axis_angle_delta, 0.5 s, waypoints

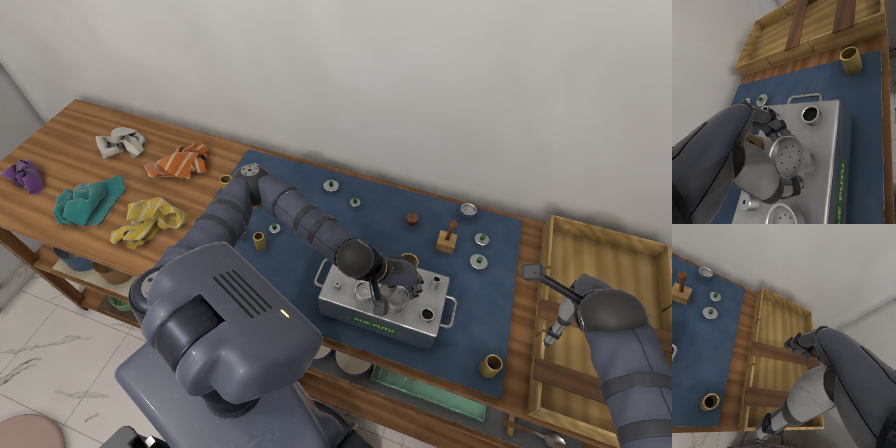R 509 -309 360, 0 0 -100, 100 0 0, 96, tips 15 -12 123, 21 106 124, 4 106 125, -13 107 122, -28 104 102. L 440 -28 169, 0 0 -100, -84 54 -1, 49, tips 15 -14 124, 24 -79 125, 6 -78 125, -10 -42 56, -22 -42 51. Base. Camera 33 -200 1029, 44 39 -81, 65 -76 -1

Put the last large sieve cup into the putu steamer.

right position: -0.1 0.0 0.0
left position: -0.1 0.0 -1.3; gripper: 3.5; thumb: 0.1 -1.6 -0.2; index: -0.1 0.8 -0.1; middle: 0.0 0.8 -0.2; ring: 0.0 0.1 0.1; little: 0.1 0.1 0.1
base: 0.0 0.0 -0.1
